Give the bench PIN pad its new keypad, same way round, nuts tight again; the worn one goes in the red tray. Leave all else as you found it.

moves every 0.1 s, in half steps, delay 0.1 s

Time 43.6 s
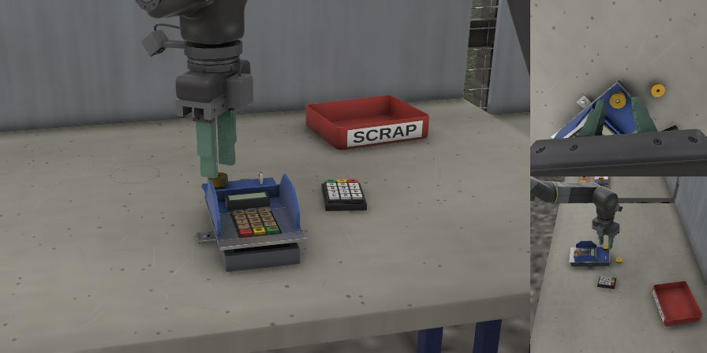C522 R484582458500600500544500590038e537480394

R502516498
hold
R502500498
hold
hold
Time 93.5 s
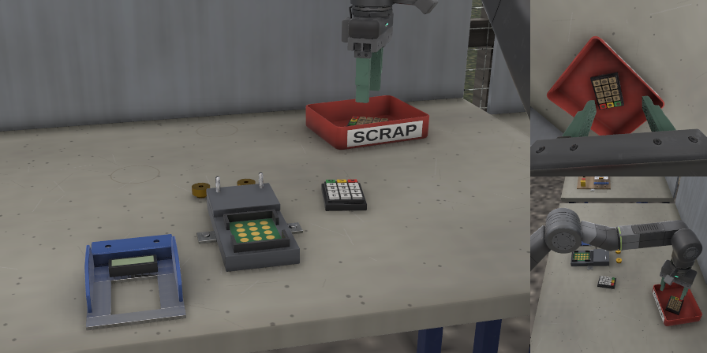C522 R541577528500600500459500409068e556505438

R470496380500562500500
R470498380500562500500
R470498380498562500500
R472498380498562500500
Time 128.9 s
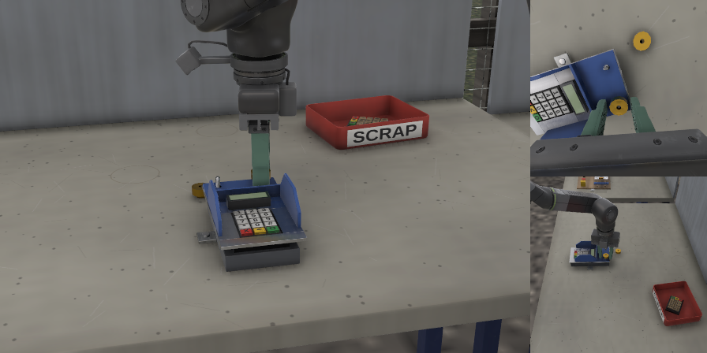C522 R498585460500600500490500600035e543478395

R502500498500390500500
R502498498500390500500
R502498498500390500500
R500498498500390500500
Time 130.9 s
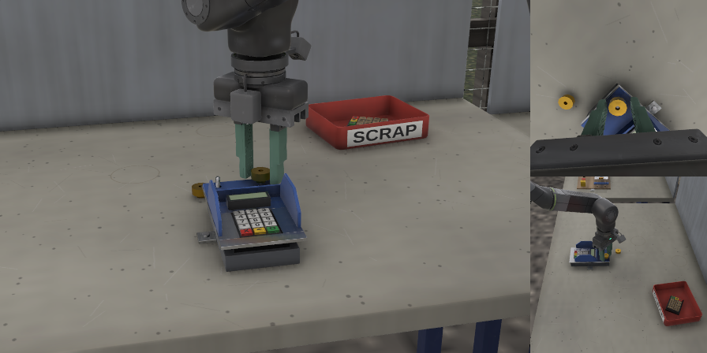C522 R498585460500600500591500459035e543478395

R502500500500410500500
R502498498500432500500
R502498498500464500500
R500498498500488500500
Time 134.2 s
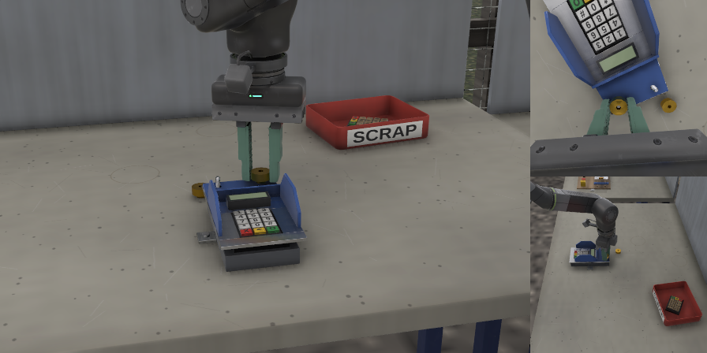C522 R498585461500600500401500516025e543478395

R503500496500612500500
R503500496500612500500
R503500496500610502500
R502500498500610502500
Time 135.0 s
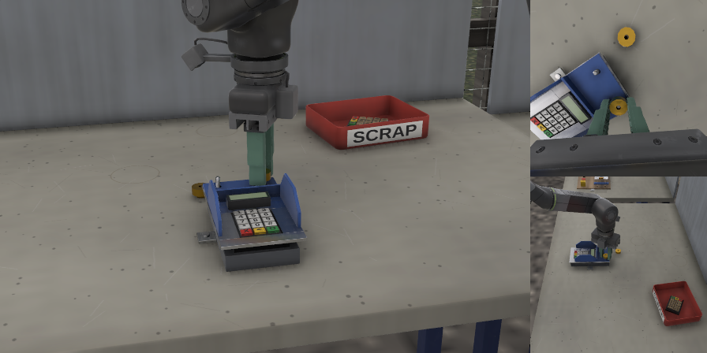C522 R498585460500600500526500597025e543478395

R502500498500538500500
hold
hold
R502500498500500500510
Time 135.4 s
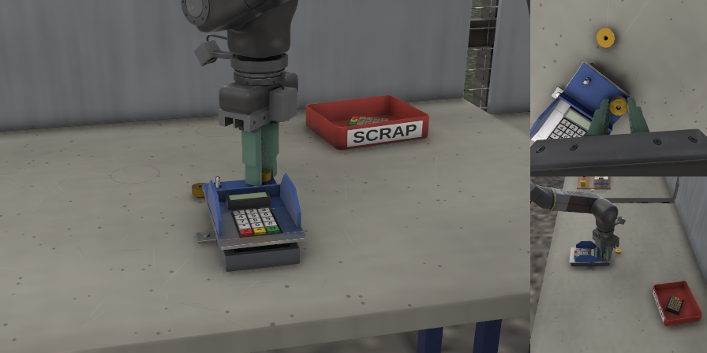C522 R498585460500600500555500583025e543478395

hold
hold
hold
R500498500500496500500
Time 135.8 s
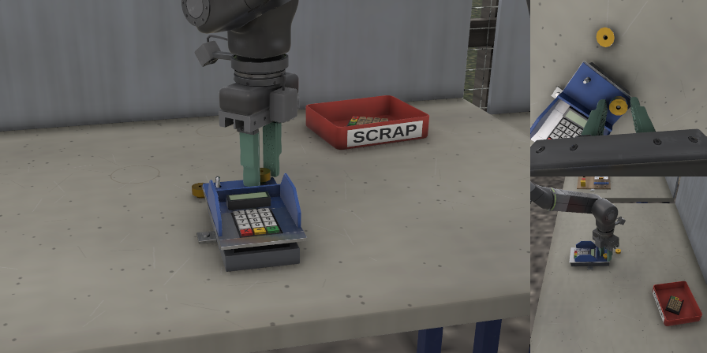C522 R498585460500600500555500583035e543478395

R500498500500474500500
R500498498500448500500
R502498498500420500500
R502498498500400500500
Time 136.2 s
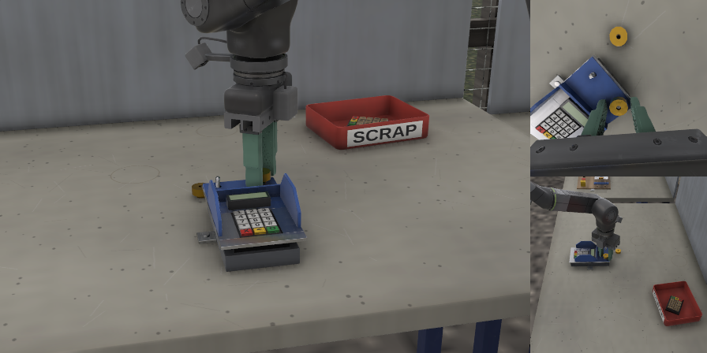C522 R498585460500600500530500595035e543478396

R502500500500390500500
R500500498500388500500
R500498498500390500500
R502498498500390500500
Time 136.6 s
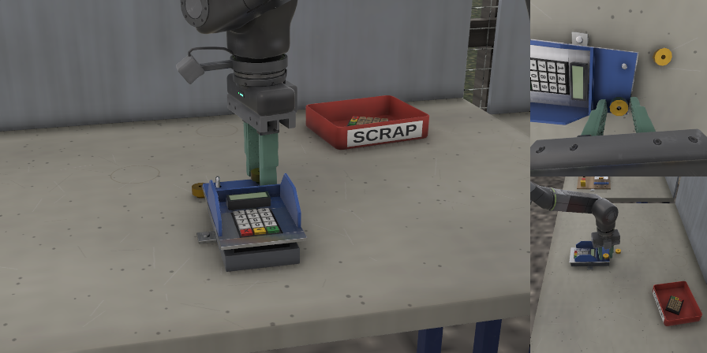C522 R498585460500600500450500587035e543478396

R502498500500390500500
R502498500500390500500
R500498498500388500500
R500500498500388500500
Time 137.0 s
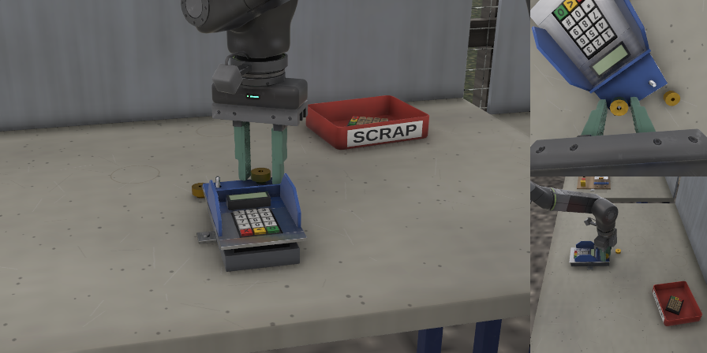C522 R498585460500600500402500522035e543478395

R502500498500390500500
R502498498500390500500
R502498498500390500500
R500498500500390500500
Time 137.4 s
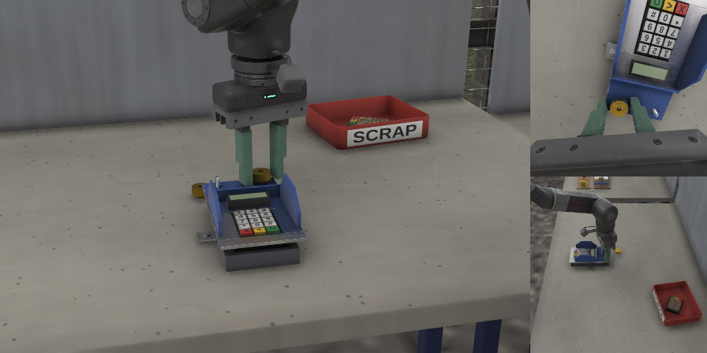C522 R498585460500600500419500442035e543478395

R500498500500388500500
R502498498500388500500
R502500498500390500500
R502500498500390500500
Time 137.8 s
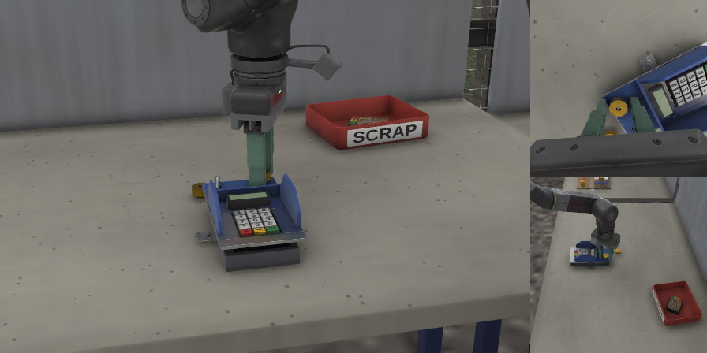C522 R498585460500600500489500401035e543478395

R500498498500390500500
R500498498500390500500
R502498500502388500500
R502498500502388500500
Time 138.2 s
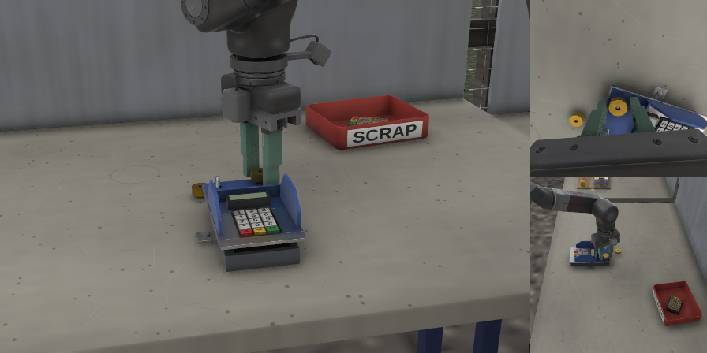C522 R498585460500600500567500425035e543478396

R502498498500390500500
R500500498500394500500
R500500498500410500500
R502498498500432500500
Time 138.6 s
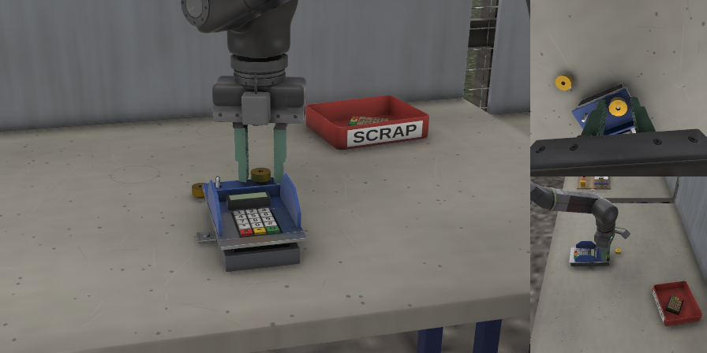C522 R498585460500600500600500497035e543478395

R502498498500464500500
R502498500500488500500
hold
hold
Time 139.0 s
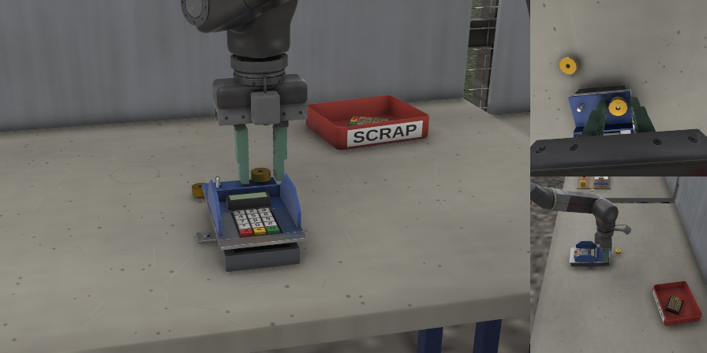C522 R498585460500600500598500521035e543478396

R500500498500502500466
hold
hold
R502498498
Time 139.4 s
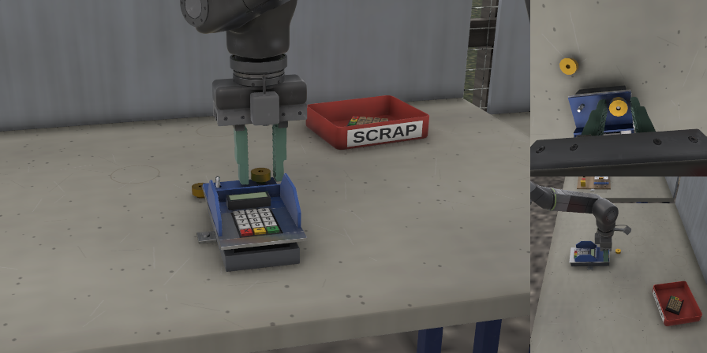C522 R498585460500600500598500520035e543478396

hold
hold
R502498498500504500500
R502498498500524500500
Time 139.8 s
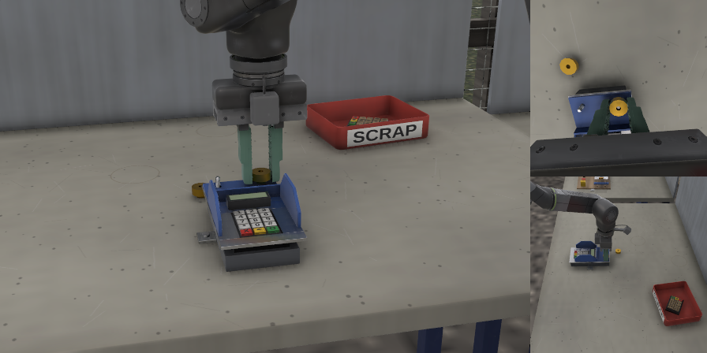C522 R498585460500600500598500520025e543478396

R502498498500552500500
R502498498500580500500
R502498498500600500500
R502498498500608500500
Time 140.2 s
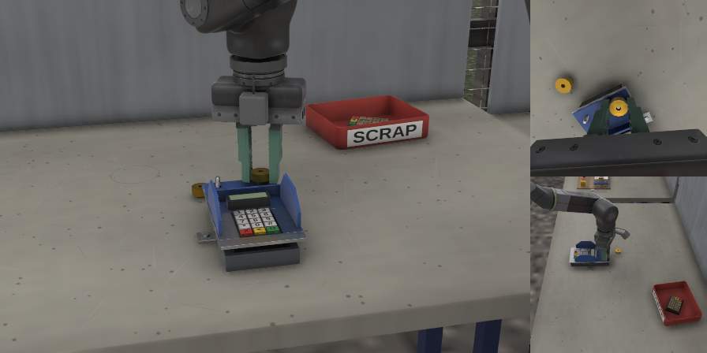C522 R498585460500600500596500474025e543478396

R502498498502610500500
R502498498502612500500
R502498498500612500500
R502498498500610500500
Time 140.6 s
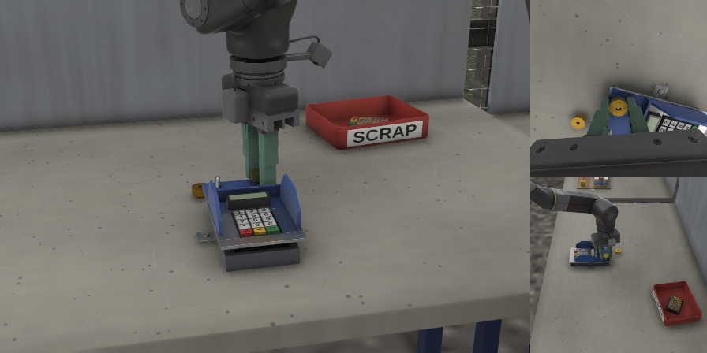C522 R498585460500600500545500411025e543478395

R502498498500610502500
R502498498500612502500
R502498498500612500500
R502498498500610500500
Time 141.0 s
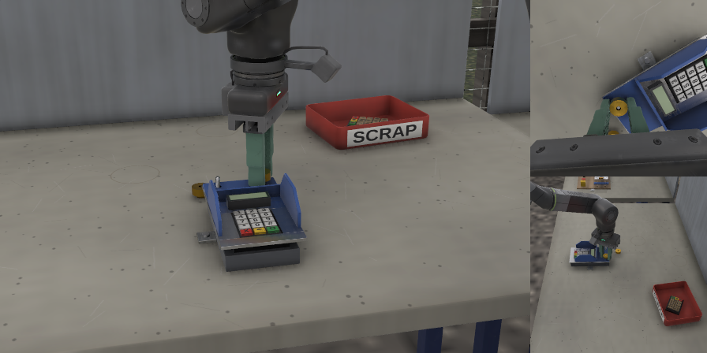C522 R498585460500600500463500407025e543478396

R502498498500610500500
R502498498500610500500
R502498498500612500500
R502498498500612500500
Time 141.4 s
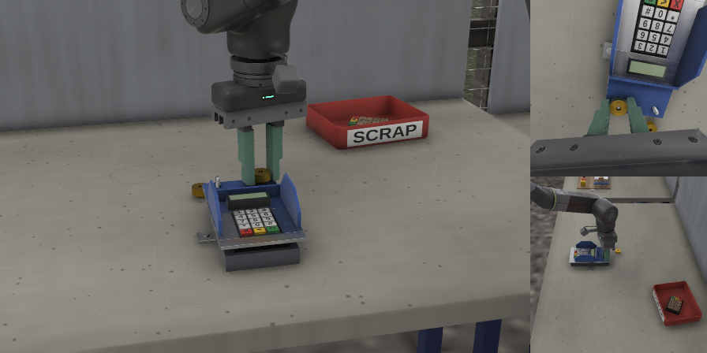C522 R498585460500600500406500465025e543478395

R502498498500610500500
R502498498500610500500
R502498498500610500500
R502498498500612500500
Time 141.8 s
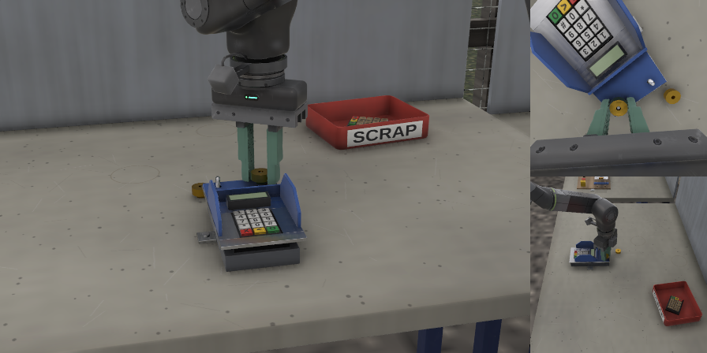C522 R498585460500600500411500546025e543478396

R502498498500612500500
R502498498500610500500
R502498498500610500500
R502498498500612500500
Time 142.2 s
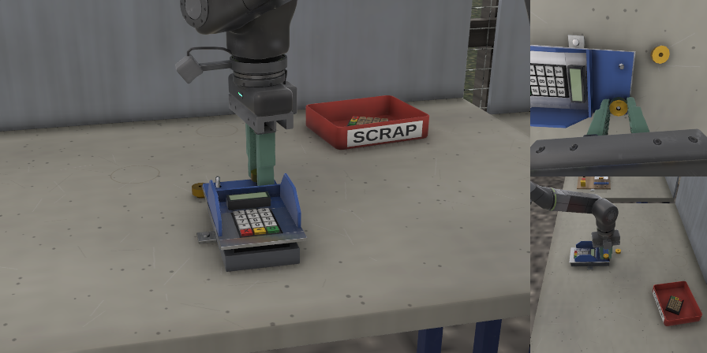C522 R498586460500600500475500597025e543478396

R502498498500608500500
R502498498500590500500
R502498498500566500500
R502498498500536500500
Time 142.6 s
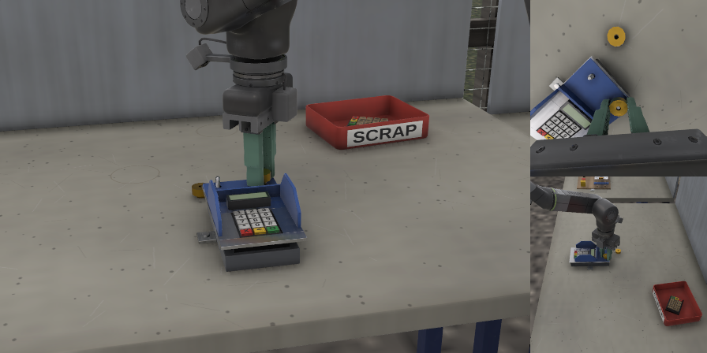C522 R498586460500600500546500589025e543478396

R502498498500512500500
hold
hold
R502498498500500500510
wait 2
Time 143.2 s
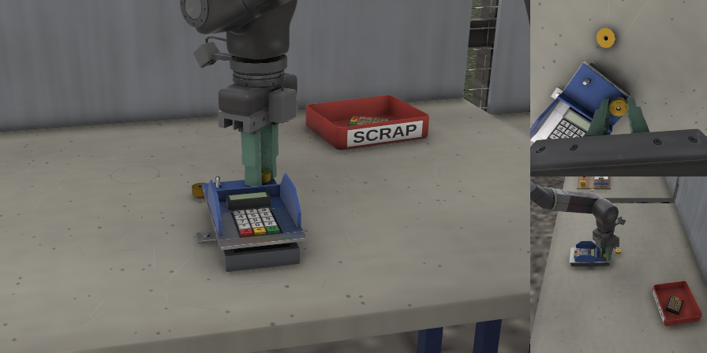C522 R498586460500600500555500584025e543478396

hold
hold
hold
R500500498502484500500
R500498498502458500500
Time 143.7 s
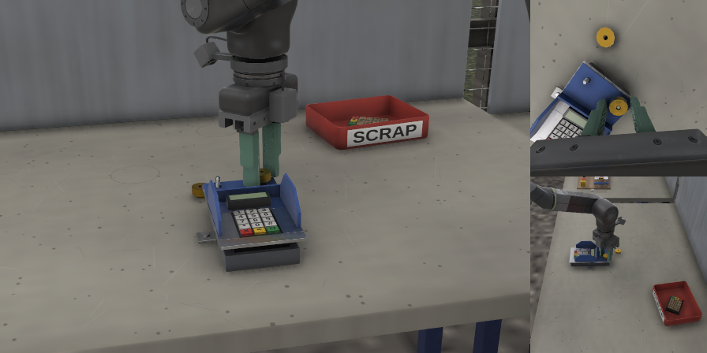C522 R498585460500600500555500584035e543478396

R502498498500430500500
R502498500500406500500
R502500500500394500500
R502498498500390500500
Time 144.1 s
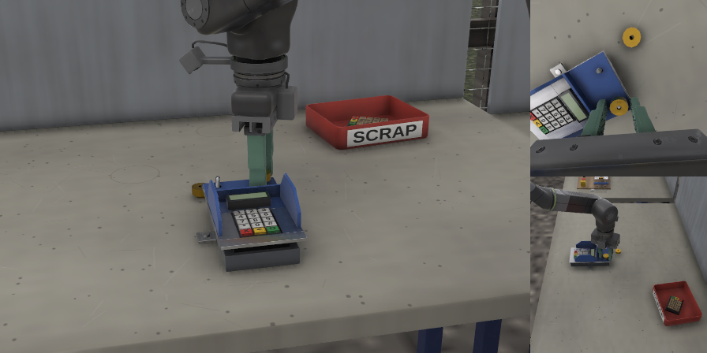C522 R498586460500600500518500598035e543478395

R502498498500388500500
R500498498500388500500
R500498500500390500500
R500498500500390500500
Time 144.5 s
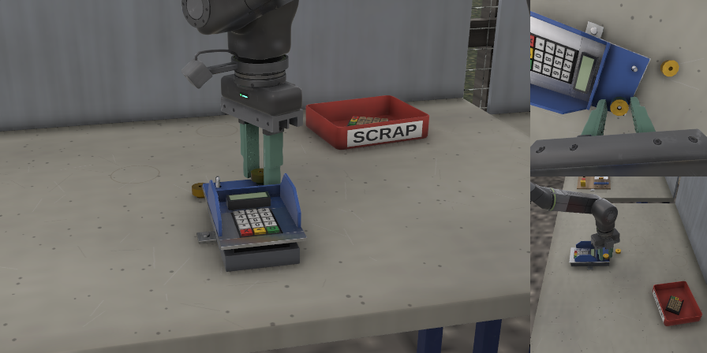C522 R498585460500600501431499573035e543478395

R502500498500390500500
R502500498500390500500
R502498498500388498500
R502498498500388498500
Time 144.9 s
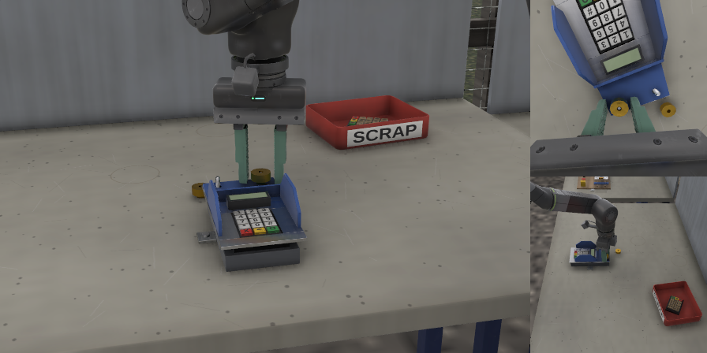C522 R498586460500600500400500509035e543478395

R500498498500390500500
R500498500500390500500
R502498500500390500500
R502500498500390500500
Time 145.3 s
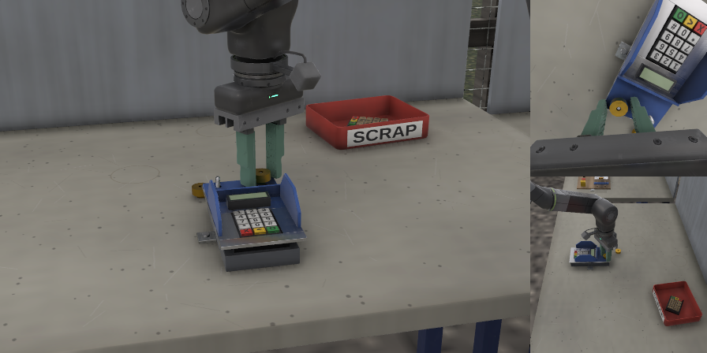C522 R498585460500600500435500424035e543478395

R502500498500390500500
R500498498500388500500
R500498498500388500500
R500498498500390500500
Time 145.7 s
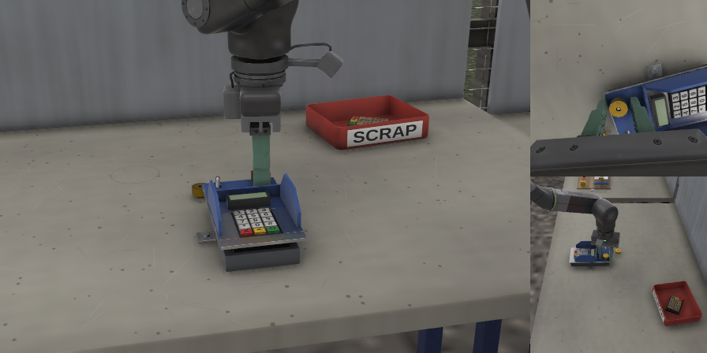C522 R498585460500600500513500401035e543478396

R502500498500400500500
R502500500502416500500
R502498500502442500500
R500498498500474500500
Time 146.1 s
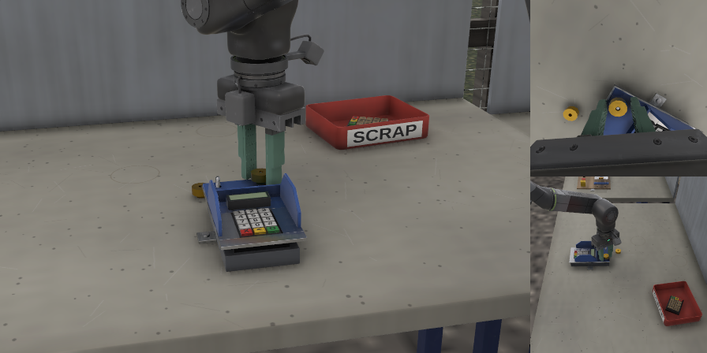C522 R498586460500600500577500436035e543478396

hold
hold
R502498498
R502498498500500500466
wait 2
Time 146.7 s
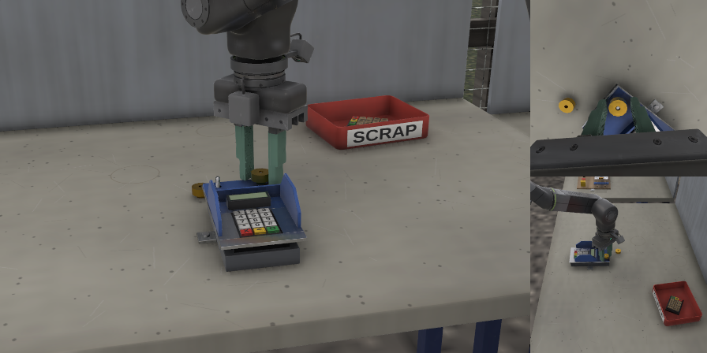C522 R498586460500600500584500445035e543478396

hold
hold
hold
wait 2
R502498498500516500500
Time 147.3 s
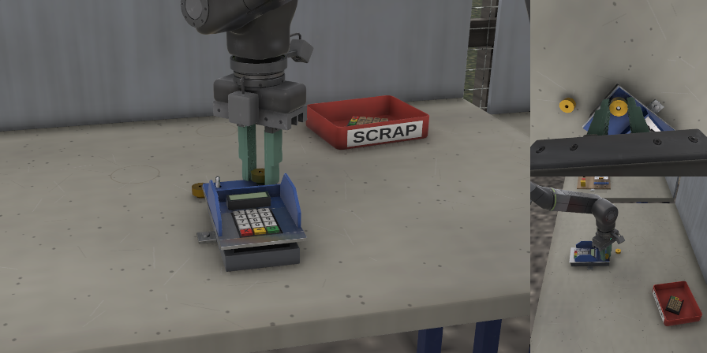C522 R498586460500600500584500445025e543478396

R502498498500544500500
R502498498500572500500
R502498498500592500500
R502498498500604500500
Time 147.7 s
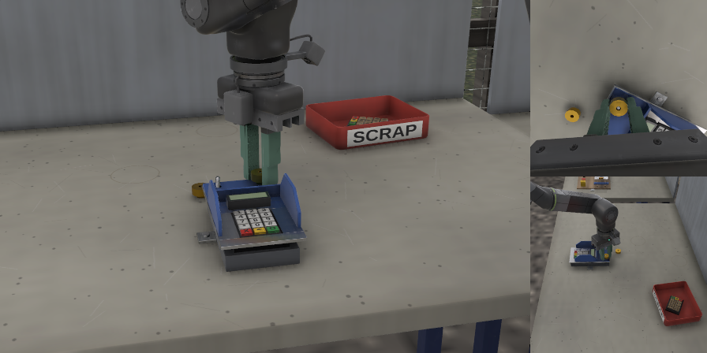C522 R498586460500600500563500422025e543478396

R502498498500608500500
R502498498500608500500
R502498498500606500500
R502498498500606500500
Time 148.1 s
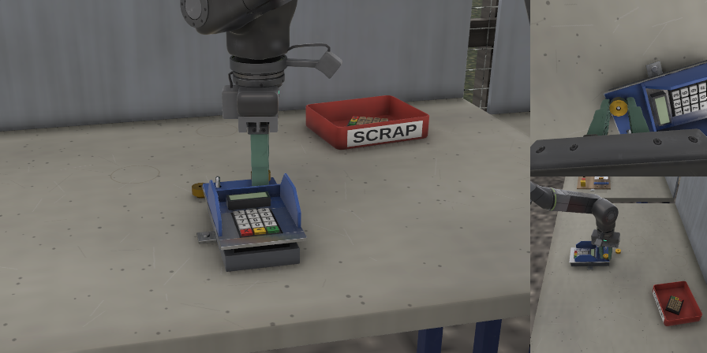C522 R498586460500600500488500401025e543478396

R502498498500608500500
R502498498500608500500
R502498498500608500500
R502498498500608500500
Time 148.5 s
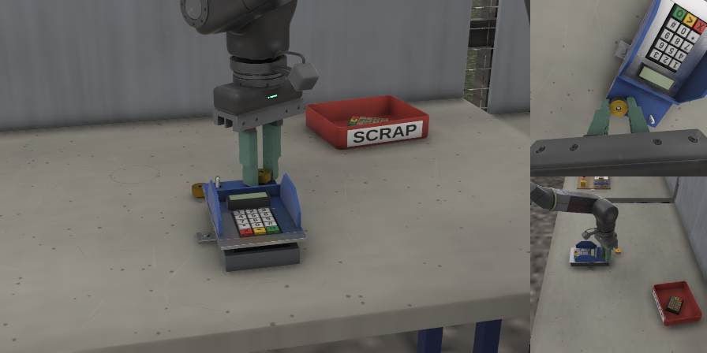C522 R498586460500600500426500432025e543478396

R502498498500608500500
R502498498500608500500
R502498498500608500500
R502498498500608500500
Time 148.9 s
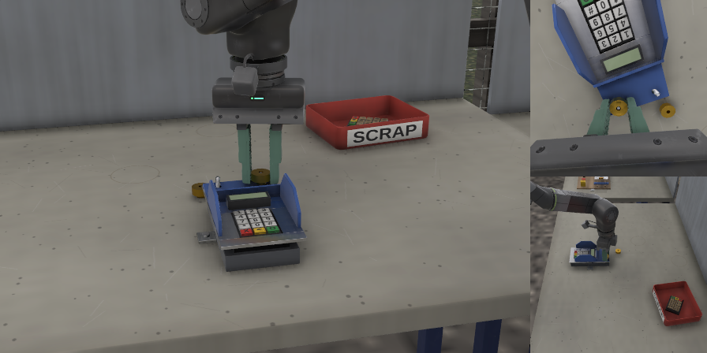C522 R498586460500600500401500517025e542478396

R502498498500606500500
R502498498500608500500
R502498498500610500500
R504498499500604500500
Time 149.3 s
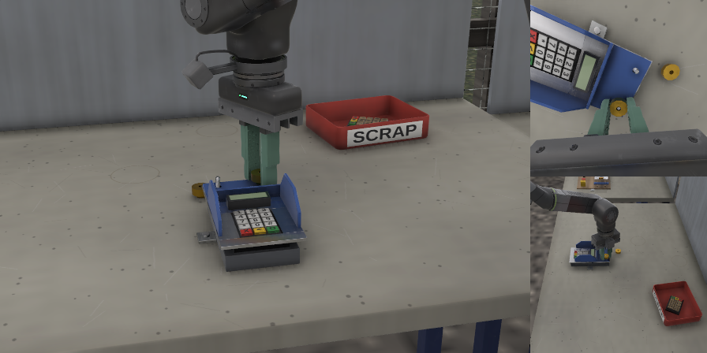C522 R498586460500600500443500582023e543478396

R504498499500588500500
R502498498500560500500
R500498498500530500500
hold
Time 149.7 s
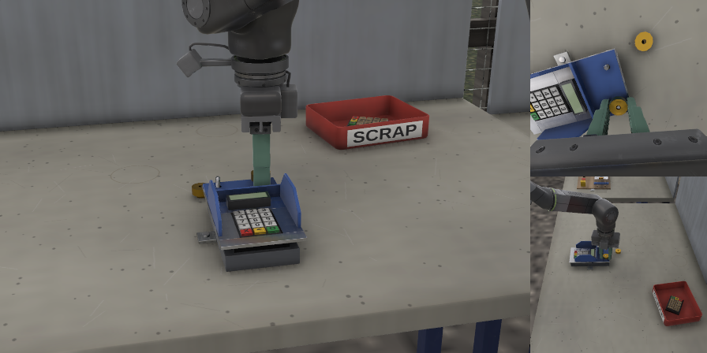C522 R498586460500600500502500600025e543478396

hold
hold
hold
R500498498
hold
hold
R500498498500498500516
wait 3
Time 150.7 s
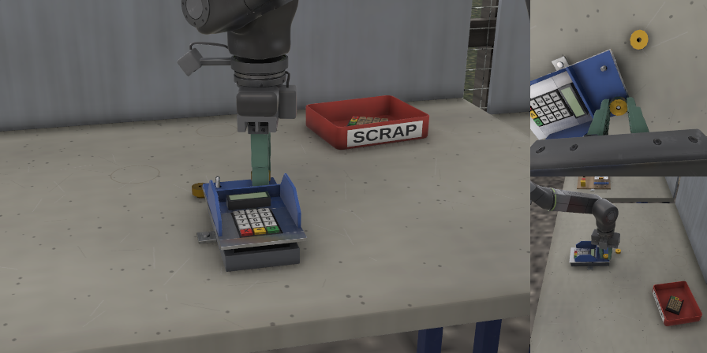C522 R498586460500600500506500600024e543478396

R500498498
hold
R502488498
R502470498
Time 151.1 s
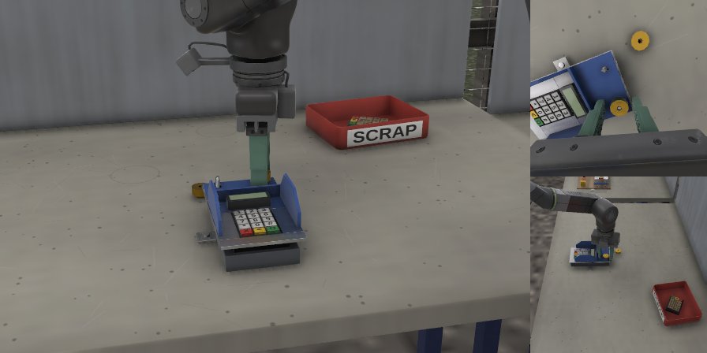C522 R498585460500600500506500600040e543478396

R496460501502478500500
R487464506502438500500
R480476511500408500500
R478490513498398500500
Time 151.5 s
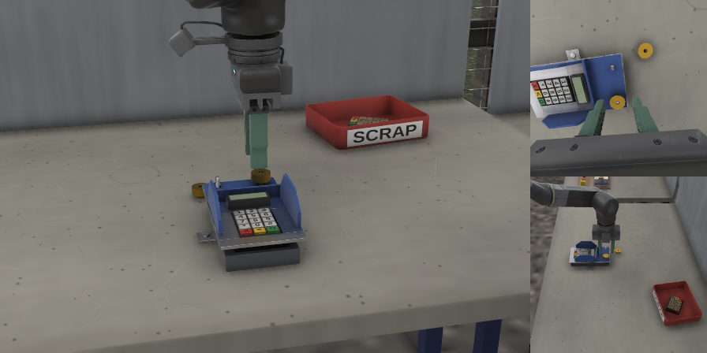C522 R496578461500600501475499597040e544477394

R476498510500398500500
R476498510500396500500
R478498511500396500500
R478500511500396500500
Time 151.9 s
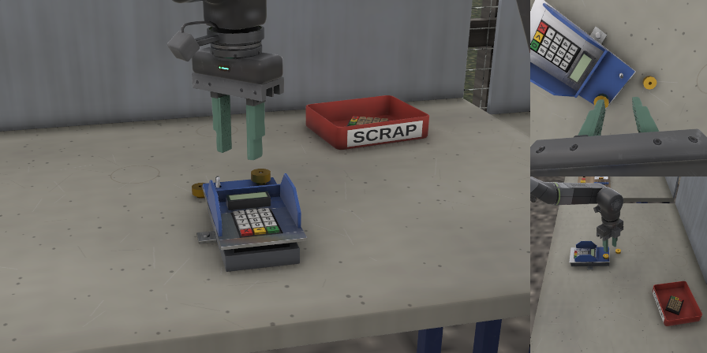C522 R490577464500600500414500551040e541479396

R476500510500396500500
R476498510500396500500
R478498511500396500500
R478500513500396500500
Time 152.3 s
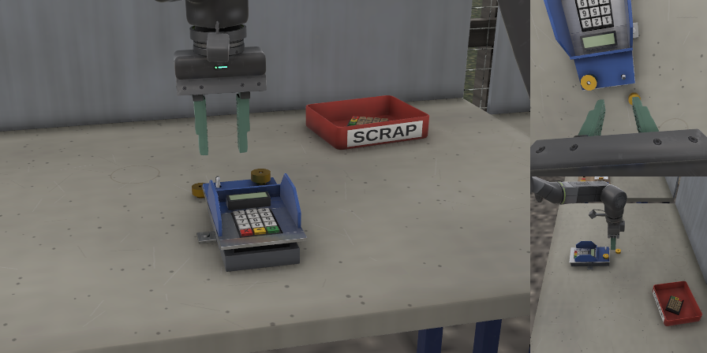C522 R485577467500600500403500475040e537482399

R478500513500396500500
R478504511500396500500
R478516511500398502500
R480532511500404502500
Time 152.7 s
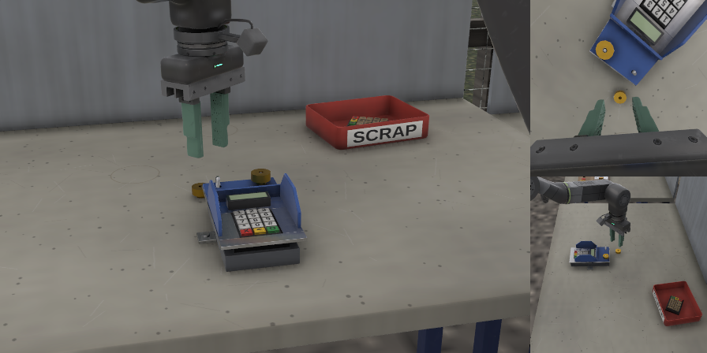C522 R479578469500600500450500414040e533486401

R485542508502428500500
R493544503502464500500
R500534498
hold
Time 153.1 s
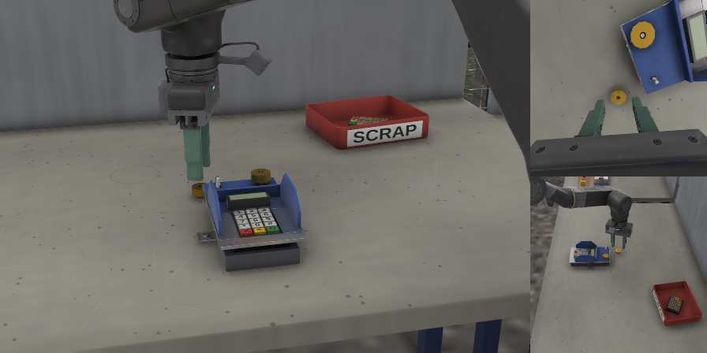C522 R477588471500600500491500400040e529490404

R502502498
hold
hold
hold
R502512498500496500500
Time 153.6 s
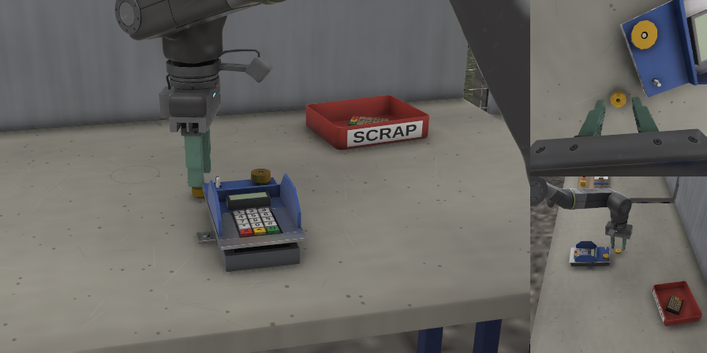C522 R477589471500600500490500400040e528491404

R502524498500492500500
R502526498500494500500
R502520500500498500500
R502510500
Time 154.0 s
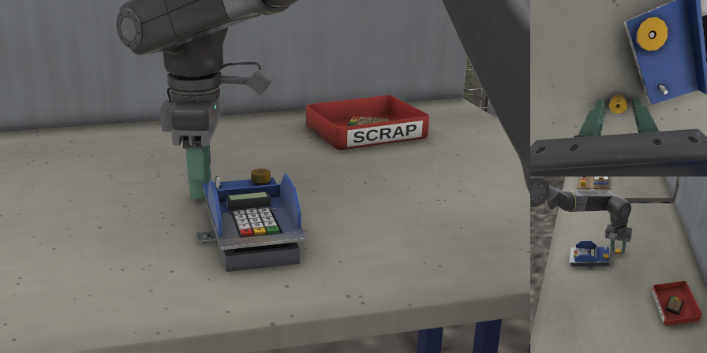C522 R477594471500600500494500400040e527492405

hold
hold
R502500498500500500460
hold
hold
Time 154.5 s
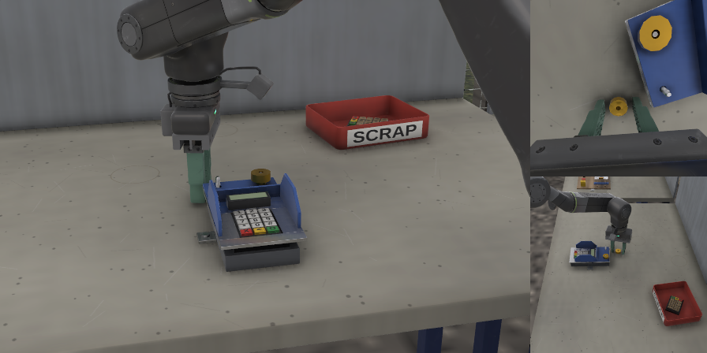C522 R477595471500600500494500400040e527493406

R500498498
hold
hold
R502494500
R502478500
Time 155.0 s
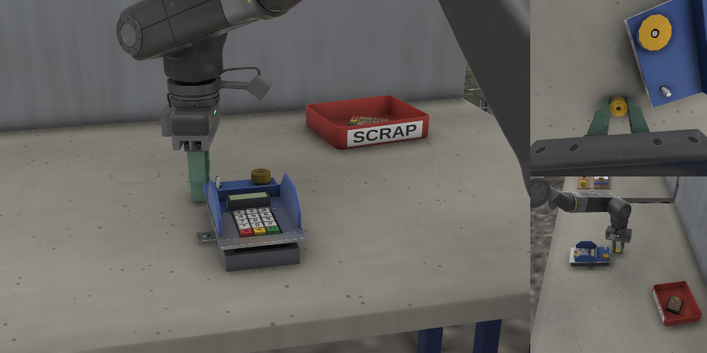C522 R477595471500600500494500400025e527493406

R502456498500498500500
R503434494500484500500
R505424493500466500500
R508442485500434500500
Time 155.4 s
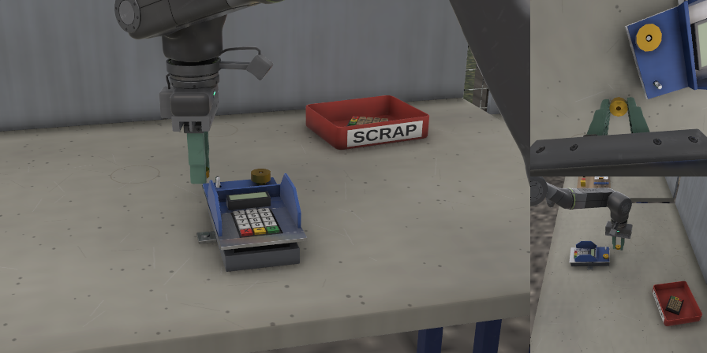C522 R477586470500600500499500400025e529490404

R511466480500408500500
R512484478500396500500
R512492478500394500500
R512496478500392500500
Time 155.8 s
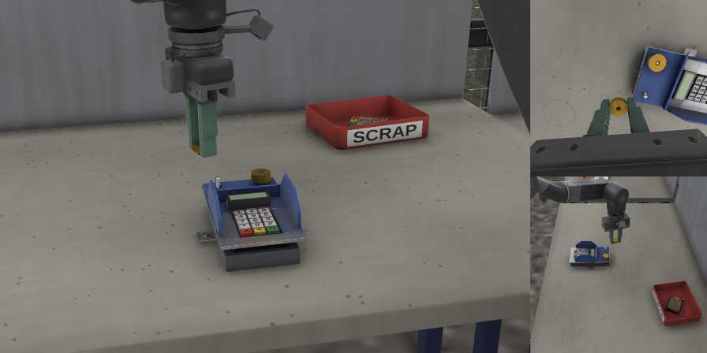C522 R479578467500600500558500418025e533485400

R514496478500392500500
R514498478500394500500
R514498478500394500500
R514500478500392500500
